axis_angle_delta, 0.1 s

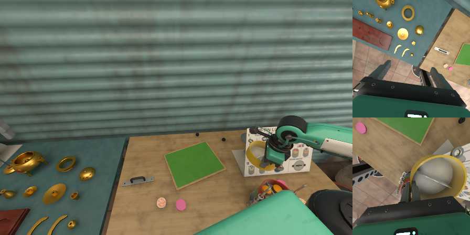R 287 -478 279, 0 0 -100, 63 -78 0, 4. L 548 402 502, 0 0 -100, 0 -100 0, 110. Base. Head -20 40. Camera 134 -30 788, 72 -26 -65, -34 -94 0

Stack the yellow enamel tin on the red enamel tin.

right position: -3.0 -2.5 2.4; rotation: 0.00 0.00 1.00 18.5; gripper: 0.0
left position: 0.0 0.1 0.0
base: 0.0 0.0 0.0
head: 0.1 0.0
